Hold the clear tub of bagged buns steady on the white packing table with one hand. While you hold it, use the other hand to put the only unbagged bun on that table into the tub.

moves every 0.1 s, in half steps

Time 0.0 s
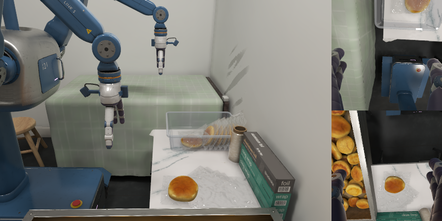C522 R462576400500600500497500600126t500425646i512574647m488574647e399461392 L492557524500600500502500400126t500575645i512426647m488426647e412469522

R496500500 L496500500
R498502498 L496502500
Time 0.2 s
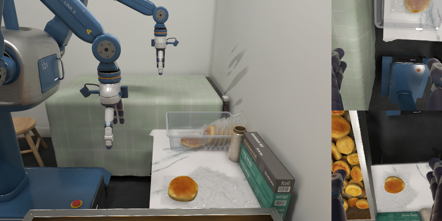C522 R462576400500600500497500600126t500425646i512574647m488574647e399461392 L493557524500600500502500400126t500575645i512426647m488426647e412469522

R498512498e531530509 L496512500e532542501
R496528498e529546509 L496528500e532558501
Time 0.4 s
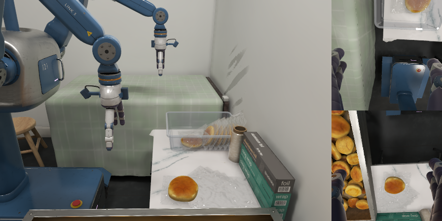C522 R462578400500600500497500600126t500425646i512574647m488574647e399462392 L492559524500600500502500400126t500575645i512426647m488426647e413470522

R496542498e531558509 L498544500e532572501
R498552498e537562508 L498552500e536572501
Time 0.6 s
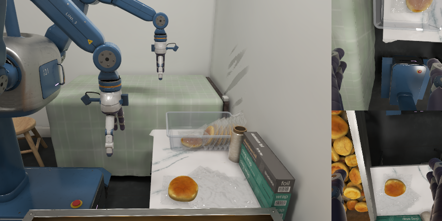C522 R462583400500600500497500600126t500425646i512574647m488574647e399467392 L493564524500600500502500400126t500575645i512426647m488426647e413475522

R498552500e537560510 L498552500e534572501
R496546500e533558509 L496544500e532570501
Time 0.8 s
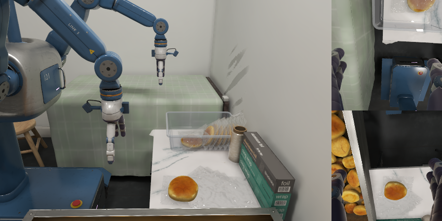C522 R462587400500600500497500600126t500425646i512574647m488574647e400472392 L493568524500600500502500400126t500575645i512426647m488426647e413480522

R496542498e531558509 L496542502e530570501
R496540498e529558507 L496540502e530568501
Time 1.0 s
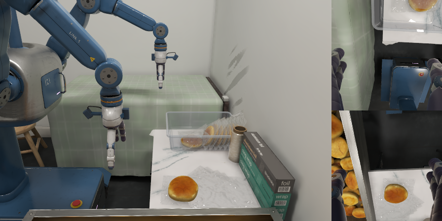C522 R462592400500600500497500600126t500425646i512574647m488574647e400477392 L492573524500600500502500400126t500575645i512426647m488426647e413484522

R498542498e529558509 L496542500e530568501
R498544500e531558509 L496544500e530570501
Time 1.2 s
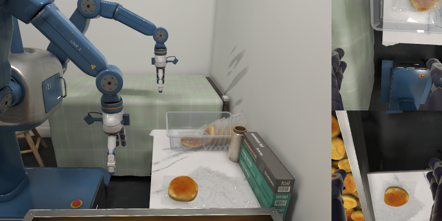C522 R462598400500600500497500600126t500425646i512574647m488574647e400481392 L492579524500600500502500400126t500575645i512426647m488426647e413489522

R496542498e529558509 L496542500e530568501
R496540498e528556507 L498540500e530570501
